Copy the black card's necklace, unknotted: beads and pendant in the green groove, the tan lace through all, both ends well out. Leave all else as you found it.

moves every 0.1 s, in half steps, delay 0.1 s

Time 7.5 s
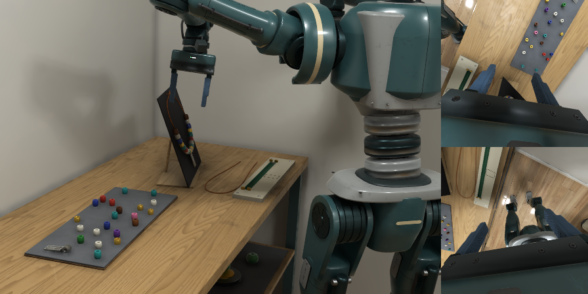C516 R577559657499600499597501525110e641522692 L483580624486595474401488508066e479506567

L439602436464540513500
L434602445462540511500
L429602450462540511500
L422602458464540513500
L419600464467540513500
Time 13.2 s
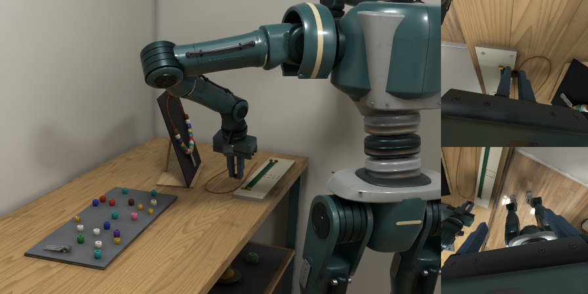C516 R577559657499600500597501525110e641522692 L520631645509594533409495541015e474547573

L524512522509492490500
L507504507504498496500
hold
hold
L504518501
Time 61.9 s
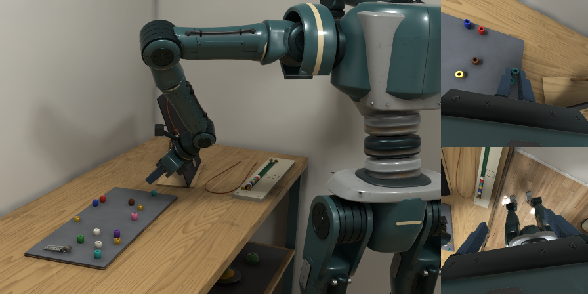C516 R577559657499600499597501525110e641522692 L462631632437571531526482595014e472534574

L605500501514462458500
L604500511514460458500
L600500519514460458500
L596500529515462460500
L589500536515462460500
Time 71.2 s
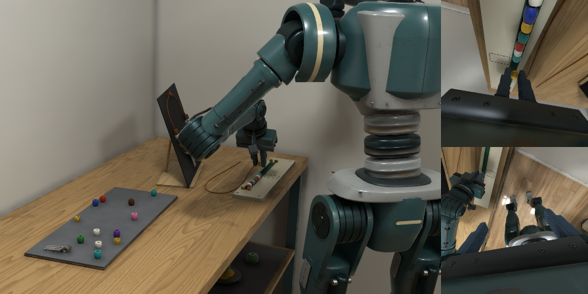C516 R577559657499600500597501525110e641522692 L537634679517587546406500534015e495589586

hold
hold
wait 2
L499500499
L497500497
hold
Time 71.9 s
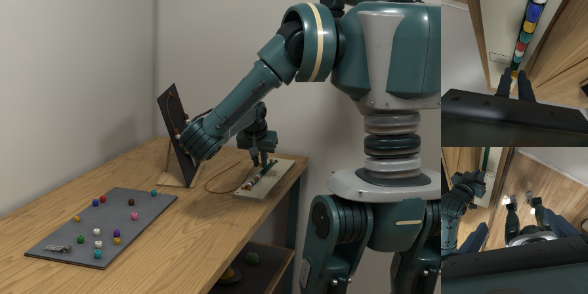C516 R577559657499600499597501525110e641522692 L537634679517587547406500534015e495590586

hold
hold
L501516501
L503530503
L501532501
L500524500
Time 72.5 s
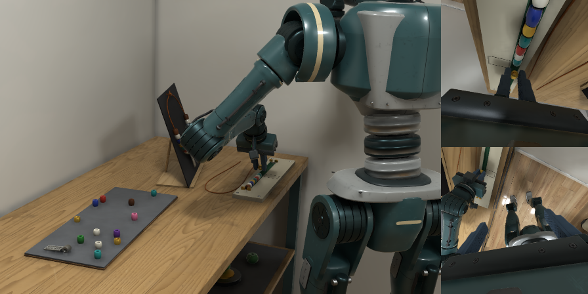C516 R577559657499600500597501525110e641522692 L537637680517587547406500534015e496591586

L498514493
L495504485
L494502483
L495502487
hold
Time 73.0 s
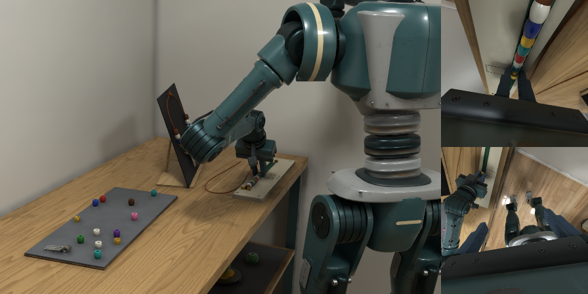C516 R577559657499600500597501525110e641522692 L536640677517587547406500534015e496590583

L500502500500500500510
hold
hold
hold
hold
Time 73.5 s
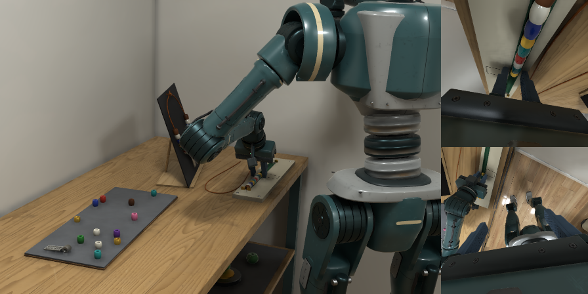C516 R577559657499600499597501525110e641522692 L536641677517587547406500534025e496590582

hold
hold
L487474491499494499500
L468450476496484499500
L439444454490470496500e469460457
L415456435487458493509e462442438
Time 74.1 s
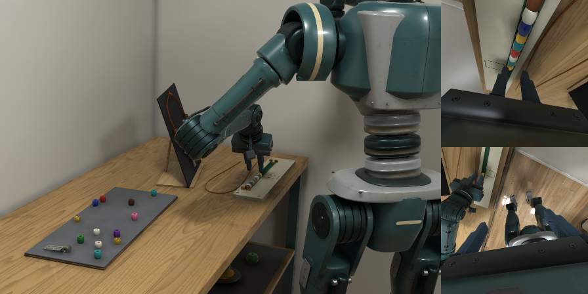C516 R577559657499600499597501525110e641522692 L531634673514587547403502526025e493587580

L402476423486450492500
L396492418484448494500
L396500415484448494500e476416429
L396502412484450494500e493426428
L397502411484450494500e515452424
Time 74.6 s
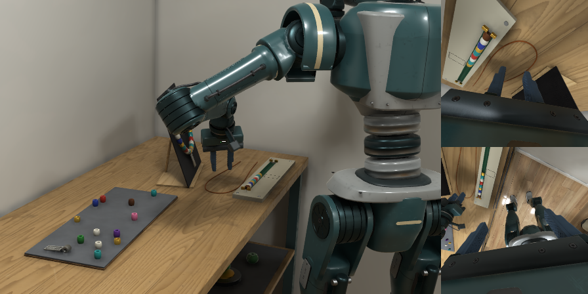C516 R577559657499600499597501525110e641522692 L505629652501593538402509480034e484568562

L397500411484452494500e534480425
L399502409486454495500e558516426
L401502406487458496500e578546433
L404502403488460495500e582558450
L408504402487462493500e562540465
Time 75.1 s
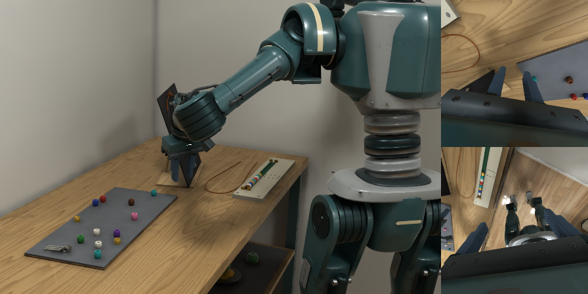C516 R577559657499600499597501525110e641522692 L479629628494597525419510442034e495565543

L411504399488464495500e550532478
L412504397487466496500e539524484
L417504396490470496500e527516492
L417504396490474496500e520516496
L419504393491476498500e510508498
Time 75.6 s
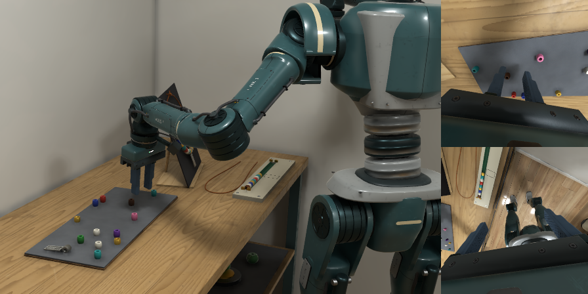C516 R577559657499600499597501525110e641522692 L455629602493599514441507419034e508573536

L422504393491476498500
L426504391493478496500
L428502390494482497500
L429502388494484497500
L429504388493484499500
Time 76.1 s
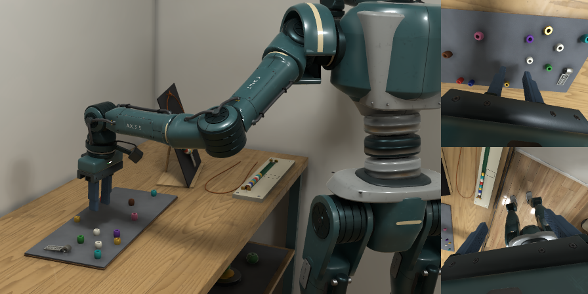C516 R577559657499600499597501525110e641522692 L435629573494600507458504409034e507571536

L431512390493486499500
L436520395496488499500
L451526417496490499500
L468530443496492499500
L485524472
